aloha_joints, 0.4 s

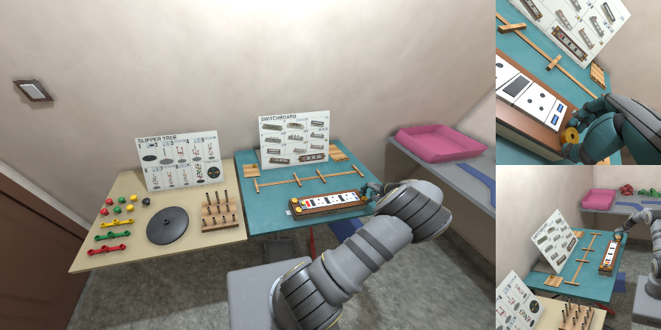R joints 71 44 7 79 39 40 -80, 359 -455 71, -1 0 -100, 97 -23 -1, 24, tips 11 21 104, 21 56 106, 4 57 106. Torso joints 519. Base. Head -10 44. Camera 20 143 695, 71 -12 -69, -17 -98 0
[1.239, 0.776, 0.121, 1.387, 0.682, 0.693, -1.403, 0.29, 0.011, 0.021, 0.104, 0.021, 0.056, 0.106, 0.004, 0.057, 0.106, 0.519, 0.000, 0.000, 0.000, -0.173, 0.766]

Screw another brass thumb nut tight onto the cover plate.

[1.255, 1.176, 0.200, 0.683, 0.468, 1.389, -1.783, 0.18, 0.013, 0.024, 0.104, 0.020, 0.051, 0.105, 0.005, 0.052, 0.105, 0.519, 0.000, 0.000, 0.000, -0.173, 0.767]
